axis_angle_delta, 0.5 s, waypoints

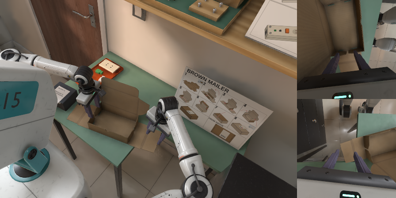R 488 -157 97, -5 8 -100, 12 99 7, 60. L 424 173 74, 3 -3 -100, -97 -26 -2, 59. Base. Camera 68 -341 955, 53 31 -79, 60 -80 9

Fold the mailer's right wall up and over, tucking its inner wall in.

right position: 4.2 -6.1 -6.2; rotation: -0.18 -0.17 0.97 22.3
left position: 0.1 0.1 -2.1; rotation: -0.18 0.98 0.06 1.4; gripper: 6.1
base: 0.0 0.0 0.0
